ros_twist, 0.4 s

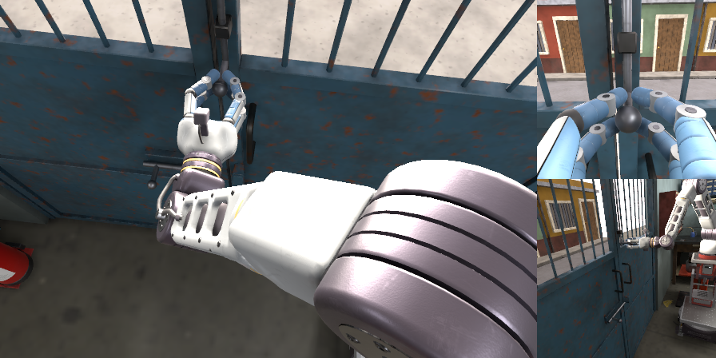R 681 -500 1213, 1 -100 -1, -100 -1 1, 3, tips 18 -6 147, 18 13 146, -18 13 146, -18 -13 146. Camera 572 -89 1725, 1 -43 -90, -99 -11 4

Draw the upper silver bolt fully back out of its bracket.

twist: {linear: {x: -0.002, y: -0.003, z: -0.013}, angular: {x: 0.00, y: 0.00, z: 0.00}}
gripper: {position: 0.000}
thumb: {thumb_x: 0.000, thumb_y: 0.000, thumb_z: 0.000}
index: {index_x: 0.000, index_y: -0.014, index_z: 0.000}
middle: {middle_x: 0.000, middle_y: -0.013, middle_z: 0.000}
ring: {ring_x: 0.000, ring_y: 0.014, ring_z: 0.000}
